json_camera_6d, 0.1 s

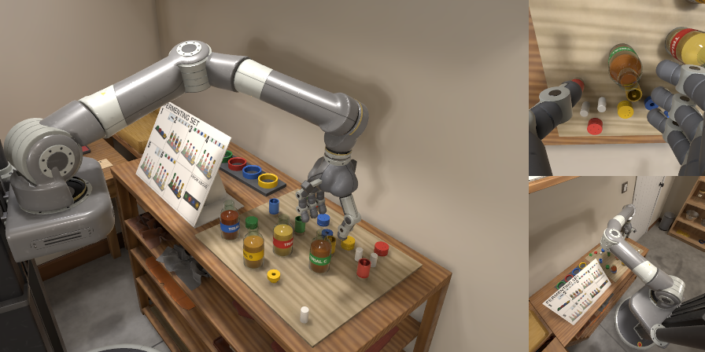R 156 110 1037, -3 84 54, -61 -44 66, 76, tips 0 -50 176, 30 48 178, 0 48 178, -30 48 178. Base. Camera 796, 1 -86 -50
{"arm": {"position": [0.156, 0.110, 1.037], "rotation": [-0.793, 0.304, -0.527, -0.608, -0.444, 0.659], "gripper": 0.076, "thumb": [0.000, -0.050, 0.176], "index": [0.030, 0.048, 0.178], "middle": [0.000, 0.048, 0.178], "ring": [-0.030, 0.048, 0.178]}, "base": [0.000, 0.000, 0.000]}

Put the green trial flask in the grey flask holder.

{"arm": {"position": [0.150, 0.106, 1.053], "rotation": [-0.793, 0.302, -0.529, -0.608, -0.446, 0.657], "gripper": 0.076, "thumb": [0.000, -0.050, 0.176], "index": [0.030, 0.049, 0.178], "middle": [0.000, 0.049, 0.178], "ring": [-0.030, 0.049, 0.178]}, "base": [0.000, 0.000, -0.001]}
